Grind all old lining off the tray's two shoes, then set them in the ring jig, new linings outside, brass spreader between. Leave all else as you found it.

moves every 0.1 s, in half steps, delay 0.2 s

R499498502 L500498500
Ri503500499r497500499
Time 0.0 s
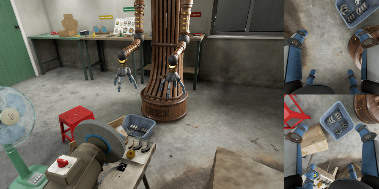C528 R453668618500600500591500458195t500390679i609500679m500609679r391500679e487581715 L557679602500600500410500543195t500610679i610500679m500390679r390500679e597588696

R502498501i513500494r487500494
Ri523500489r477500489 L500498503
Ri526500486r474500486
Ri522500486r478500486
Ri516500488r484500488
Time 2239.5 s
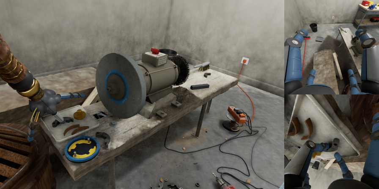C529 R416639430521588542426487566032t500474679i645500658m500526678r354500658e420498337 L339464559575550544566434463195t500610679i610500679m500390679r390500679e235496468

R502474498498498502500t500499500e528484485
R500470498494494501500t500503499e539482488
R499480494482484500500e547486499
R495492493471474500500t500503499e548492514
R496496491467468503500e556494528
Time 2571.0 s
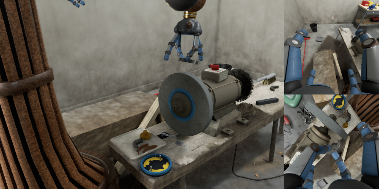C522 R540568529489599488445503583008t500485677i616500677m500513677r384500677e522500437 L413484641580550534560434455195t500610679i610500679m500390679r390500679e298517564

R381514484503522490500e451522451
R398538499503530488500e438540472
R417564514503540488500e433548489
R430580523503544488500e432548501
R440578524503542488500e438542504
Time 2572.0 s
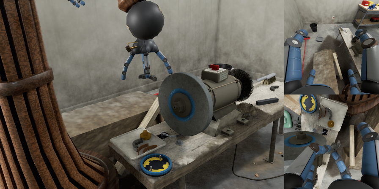C522 R501586530505600496490505599008t500485677i616500677m500513677r384500677e500515431 L413484641580550534560434455195t500610679i610500679m500390679r390500679e298517565

hold
R515518491490482503500
R529534482482464505500
R534538478479460507500
R529534480483466507500
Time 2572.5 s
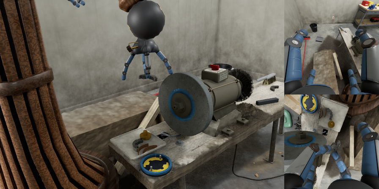C522 R503588528504600491481509598008t500485677i616500677m500513677r384500677e504513433 L413484641580550534560434455195t500610679i610500679m500390679r390500679e298517565

R525526484492482503500
R519516489498494500500
R508508495
hold
hold
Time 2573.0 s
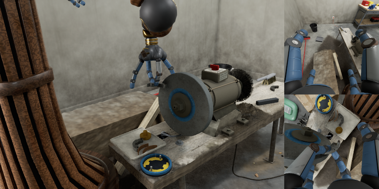C522 R510595523503598483461517591008t500485677i616500677m500513677r384500677e509510434 L413484641580550534560434455195t500610679i610500679m500390679r390500679e298517565

hold
hold
R504500506494500504500
R505500508491500507500
R505500508
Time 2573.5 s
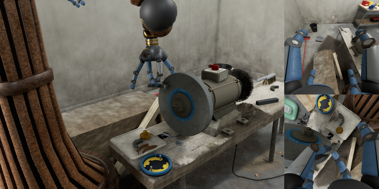C522 R510596523503598482461517591008t500485677i616500677m500513677r384500677e509511435 L413485641580550534560434455195t500610679i610500679m500390679r390500679e298517565

R504500506498500502500
R502500506e506492496
R502502506e506492494
R504502506
R504502506m500477485
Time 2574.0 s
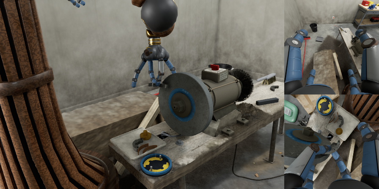C522 R511595524499598479461519590008t500485677i616500677m499513677r384500677e510511438 L413484641580550534560434455195t500610679i610500679m500390679r390500679e298517564

R504502506
R504502506
R503500508m503477485
R505500508
Rm505478486
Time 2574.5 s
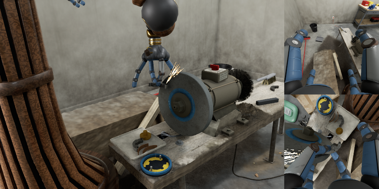C522 R512595524499598479461519590008t500485677i616500677m496513677r384500677e511511439 L413484641580550534560434455195t500610679i610500679m500390679r390500679e298517564

hold
hold
Rt500517489m508479486
hold
hold
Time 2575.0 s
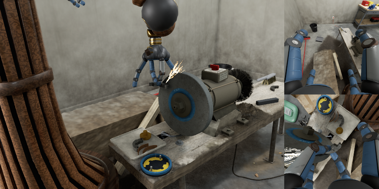C522 R512595525499598479461519590007t500485677i616500677m495512676r384500677e511511439 L413485641580550534560434455195t500610679i610500679m500390679r390500679e298517564

hold
R502502504504500496500t499517489m509479486
R500504504506500494500
hold
R500502506502498498500t499517489m510480486
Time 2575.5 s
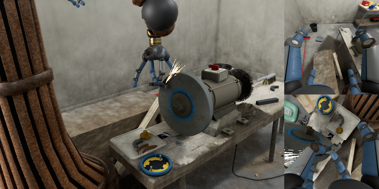C522 R512595525501598480462518591007t500485677i616500677m495512676r384500677e510511437 L413485641580550534560434455195t500610679i610500679m500390679r390500679e298517564

Rt499517489m510480487
Rt499517489
Rt499517489m511480487
Rt498517489
Rt498517489
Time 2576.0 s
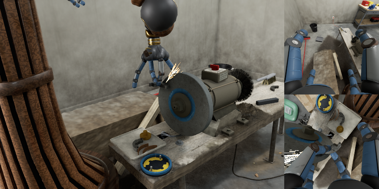C522 R512596525502598482462518591007t500485677i616500677m496512676r384500677e510511437 L413485641580550534560434455195t500610679i610500679m500390679r390500679e298517564

Rt498518489m512480487
Rt498518489
Rt498518489
R504502504500502498500t498518489m513480487
R504502504502504496500t498518489
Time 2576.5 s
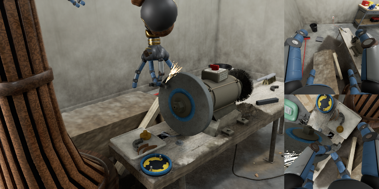C522 R512595525502598482462518591007t500485678i616500677m496512677r384500677e510511437 L413484641580550534560434455195t500610679i610500679m500390679r390500679e298517564

Rt497518489
Rt497518488
Rt497518488m513479486
Rt497518488m514480486
Rt497518488
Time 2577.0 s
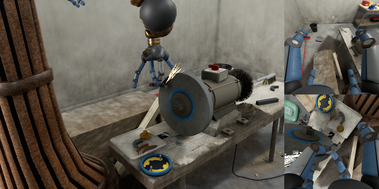C522 R512595525503598482465518592007t500485678i616500677m497512677r384500677e509511436 L413484641580550534560434455195t500610679i610500679m500390679r390500679e298517564

Rt497518488
Rt497518488
Rt497518488m515480486
Rt497518488
R502502506502500500500t496518488
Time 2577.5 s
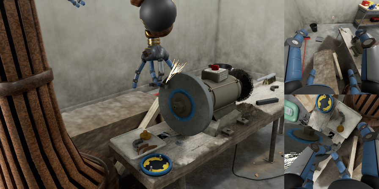C522 R512595525503598482465518592007t500485677i616500677m497512677r384500677e509511436 L413484641580550534560434455195t500610679i610500679m500390679r390500679e298517564

R502502506502502498500t496518488
R502502506502502498500t496518488m515480486
Rt496518488
Rt496518488
Rt496518489m515480487
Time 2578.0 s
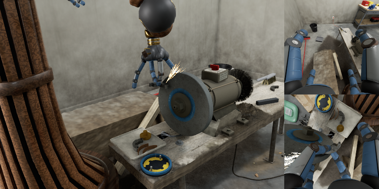C522 R512595525504598483468517593008t500485677i616500677m498512677r384500677e508511436 L413485641580550534560434455195t500610679i610500679m500390679r390500679e298517564

Rt496518489
Rt496518488
R502502504t496519488m513480486
Rt496519488m510480486
Rt496519488
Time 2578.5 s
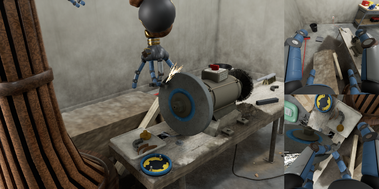C522 R512595525504599483468517593009t500484678i616500677m502513677r384500677e508511436 L413485641580550534560434455195t500610679i610500679m500390679r390500679e298517564

Rt496519488m509480487
R502502506502502498500t496519488
R502502506502504498500t496519488
Rt496519488m508480487
Rt497519488
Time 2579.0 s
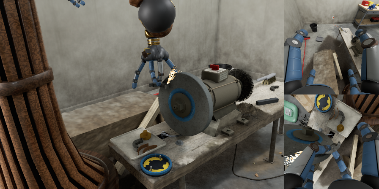C522 R512595525504599484469517594009t500484678i616500677m502513677r384500677e508512435 L413485641580550534560434455195t500610679i610500679m500390679r390500679e298517564

Rt496519488
Rt496519488
Rt496519488
Rt497519488m507480487
Rt497519488
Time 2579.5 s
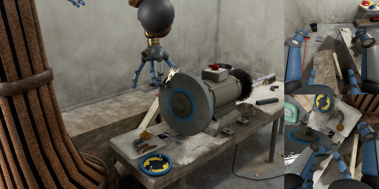C522 R512595525504599484470517594009t500484678i616500677m502513677r384500677e508512435 L413484641580550534560434455195t500610679i610500679m500390679r390500679e298517564

Rt497519488
Rt497519488m506480487
R502502504502500500500t497519488
R502502504502502500500t497519488
R502502504500504500500t497519488
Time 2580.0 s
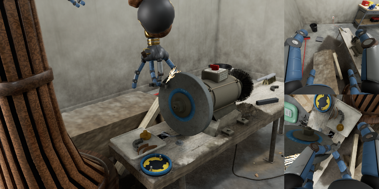C522 R512596525504599484470516594009t500484678i616500677m502513677r384500677e507512435 L413485641580550534560434455195t500610679i610500679m500390679r390500679e298517564

Rt497519488
R502502504t497519488m505480487
Rt497519488
Rt498519488
Rt497519488
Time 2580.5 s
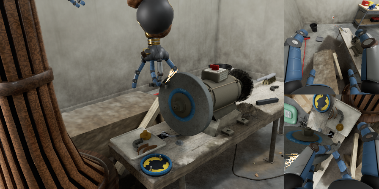C522 R512596525503599484473516595009t500484678i616500677m503513677r384500677e507512435 L413485641580550534560434455195t500610679i610500679m500390679r390500679e298517564

Rt497519488m504480487
Rt498519488
Rt498519488
Rt498519488
R498502500t498519488
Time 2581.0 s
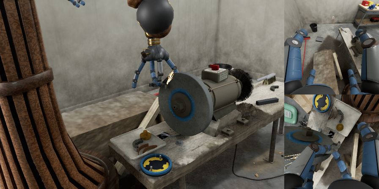C522 R512596525504599484473516595009t500484678i616500677m502513677r384500677e507512435 L413484641580550534560434455195t500610679i610500679m500390679r390500679e298517564

R494502498t498519488
R488500493t498519488m503479487
R487500491t498519488m501479487
R487500491t498518488m497478486
R488498493t498517489m495478486
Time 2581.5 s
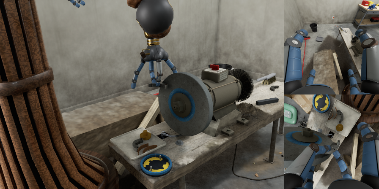C522 R511596524504599484472516595008t500486677i616500677m507514678r384500677e506512433 L414485641580550534560434455195t500610679i610500679m500390679r390500679e298517564

R492498495t498517489m494478486
Rt499517489
R500502502
hold
Rt499517489m494477485
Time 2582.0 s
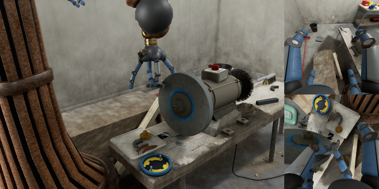C522 R509595522504599485472516595008t500486677i616500677m506514678r384500677e506512432 L413484641580550534560434455195t500610679i610500679m500390679r390500679e298517564

hold
hold
Rm493477485
hold
hold
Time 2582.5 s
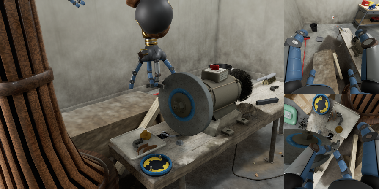C522 R509595522504599484472516595008t500486677i616500677m506514678r384500677e506512432 L413485641580550534560434455195t500610679i610500679m500390679r390500679e298517564

Rm492477485
R496494504
R484466505
R472440502502496500500e511486481
R466434494506478500500e527466464
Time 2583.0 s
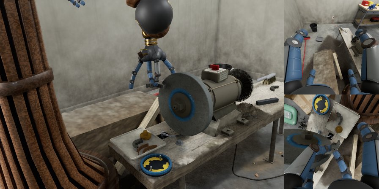C522 R508594522504599484472516595008t500486677i616500677m504514678r384500677e506512432 L413485641580550534560434455195t500610679i610500679m500390679r390500679e298517564

R465440484510458503500e538448446
R468448476514442503500t501517489m492476484e545432435
R470456472516436501500e549420429
R470460470516434499500e525428422
R472464472514438499500t501517489e490450419
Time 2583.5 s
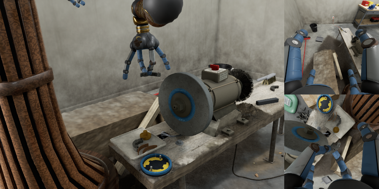C522 R500577518507600496441507581008t500486677i616500677m503514678r384500677e516498420 L413485641580550534560434455195t500610679i610500679m500390679r390500679e298517565

R481478485508464499500t501516489e480474442
Rt501516490m499477485e490488473
hold
R502502504498500502500
hold
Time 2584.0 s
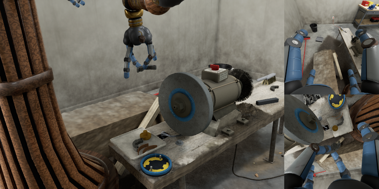C522 R495571514508599507417502556008t500486677i616500677m498514678r384500677e514493411 L413484641580550534560434455195t500610679i610500679m500390679r390500679e298517565

hold
Rt501516490m501477485
hold
hold
hold
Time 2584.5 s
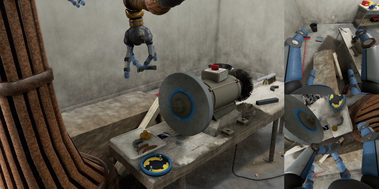C522 R495571514507600506417502556008t500486677i616500677m498514678r384500677e515493411 L413485641580550534560434455195t500610679i610500679m500390679r390500679e298517565

hold
hold
hold
hold
hold
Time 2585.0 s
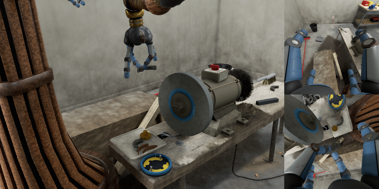C522 R495571514507600506417502556008t500486677i616500677m498514678r384500677e515493411 L413485641580550534560434455195t500610679i610500679m500390679r390500679e298517565

hold
hold
hold
Rm501476484
hold
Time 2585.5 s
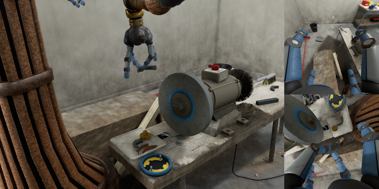C522 R495571514507600506417502556008t500486677i616500677m498514678r384500677e515493411 L413485641580550534560434455195t500610679i610500679m500390679r390500679e298517565

hold
hold
hold
hold
hold
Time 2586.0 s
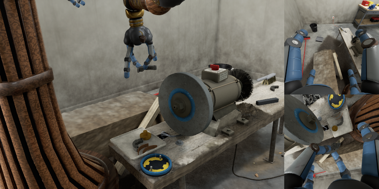C522 R495571514507600506417502556008t500486677i616500677m499514678r384500677e515493411 L413485641580550534560434455195t500610679i610500679m500390679r390500679e298517565

hold
hold
Rm502476484
hold
hold
